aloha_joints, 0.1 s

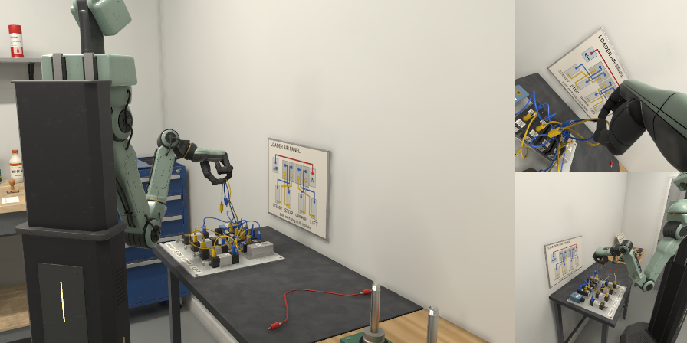R joints 4 16 135 -50 -102 2, 518 -209 262, -2 -49 -87, 67 -66 35, 0, tips 22 47 129, 25 62 131, 8 54 76, -13 52 68. Torso joints 668. Base. Camera -1187 -768 651, 95 24 -19, 25 -97 0
[0.078, 0.282, 2.360, -0.881, -1.786, 0.034, 0.00, 0.022, 0.047, 0.129, 0.025, 0.062, 0.131, 0.008, 0.054, 0.076, -0.013, 0.052, 0.068, 0.668, 0.000, 0.000, 0.000]

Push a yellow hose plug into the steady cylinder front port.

[0.106, 0.295, 2.349, -0.854, -1.781, 0.028, 0.00, 0.024, 0.061, 0.121, 0.028, 0.048, 0.121, 0.008, 0.053, 0.077, -0.013, 0.051, 0.068, 0.668, 0.000, 0.000, 0.000]
